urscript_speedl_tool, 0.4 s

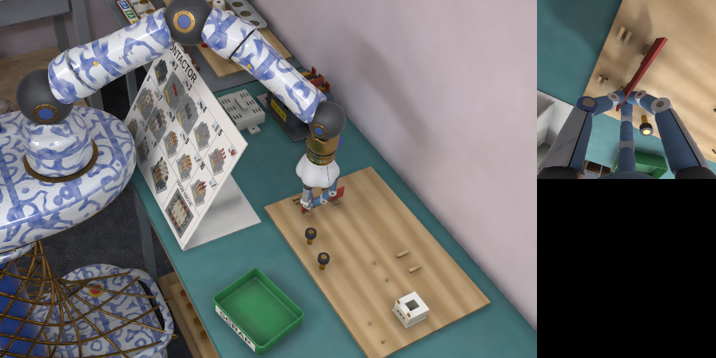R 147 1098 970, -1 100 4, 48 5 -88, 1, tips 0 -11 147, 6 3 146, -6 3 146. Base. Camera 2006, 3 73 68, 100 -4 0

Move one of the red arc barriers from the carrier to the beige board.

speedl(in_tool([-0.005, 0.001, 0.007, -0.07, -0.01, 0.02]), a=5)
rq_move(255)
set_thumb([0.000, 0.003, -0.003])
set_index([0.000, 0.000, 0.000])
set_middle([0.000, 0.000, 0.000])
set_base([0.000, 0.000, 0.000])
